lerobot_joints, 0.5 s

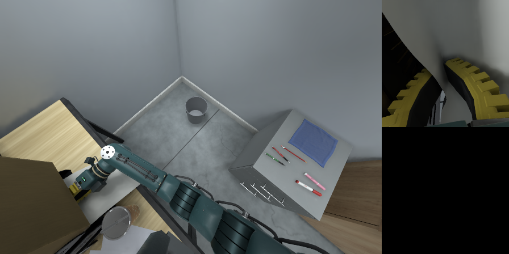R joints -4 28 13 58 88 -78 10, 536 266 163, 14 99 -1, 0 -1 -100, 0. Torso joints 248. Base. Camera 231 -47 660, 20 -30 -93, -83 -55 0
{"j1.pos": -4.4, "j2.pos": 28.1, "j3.pos": 13.1, "j4.pos": 58.0, "j5.pos": 87.6, "j6.pos": -77.7, "j7.pos": 9.6, "grip.pos": 0, "t1.pos": 248.4, "forward.pos": 0.0, "left.pos": 0.0, "turn_left.pos": 0.0}

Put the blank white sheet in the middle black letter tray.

{"j1.pos": -12.4, "j2.pos": 35.9, "j3.pos": 9.2, "j4.pos": 50.3, "j5.pos": 87.4, "j6.pos": -69.5, "j7.pos": 6.1, "grip.pos": 1, "t1.pos": 248.4, "forward.pos": 0.1, "left.pos": 0.2, "turn_left.pos": 0.0}
